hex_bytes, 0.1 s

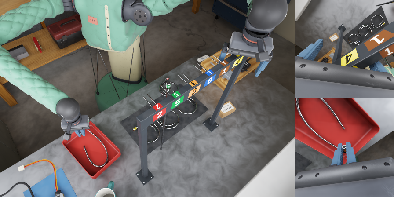R -316 930 449, 1 100 -3, -99 0 -12, 9. L 296 530 491, 0 100 0, -96 0 27, 110. Camera 1009, 0 82 57, 100 0 0

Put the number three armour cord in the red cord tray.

85182387D7FD70C801FFB7F97FA8008008007FF000
